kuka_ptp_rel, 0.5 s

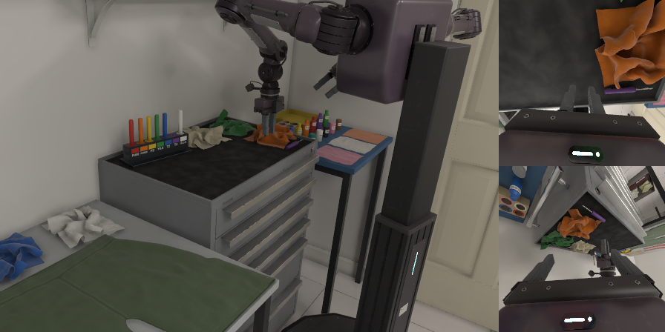R joints 66 94 -86 132 -31 10 64, 404 -190 1158, 35 66 -67, -88 47 0, 110. L joints 100 18 -123 101 -59 8 -4, 420 66 1038, -7 0 -100, 9 -100 0, 24. Torso joints 930. Base. Camera -652 1168 1545, 67 -64 -39, -67 -74 7

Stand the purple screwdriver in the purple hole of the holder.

R: PTP_REL {A1 0.01, A2 -0.06, A3 0.02, A4 0.01, A5 -0.03, A6 -0.07, A7 0.05}
L: PTP_REL {A1 1.05, A2 -4.75, A3 -1.56, A4 1.82, A5 3.36, A6 -4.60, A7 -14.65}
